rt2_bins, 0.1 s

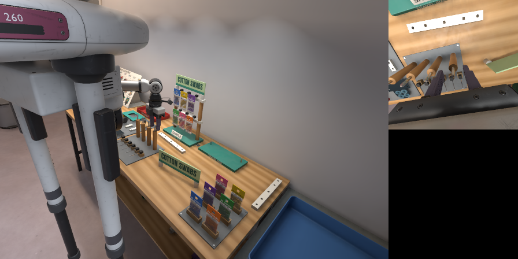R 620 86 934, 0 0 -100, -29 -96 0, 46. Base. Camera -124 -494 1404, 81 37 -45, 46 -88 10

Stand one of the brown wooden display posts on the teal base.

0 128 128 117 128 127 128 148 128 128 128
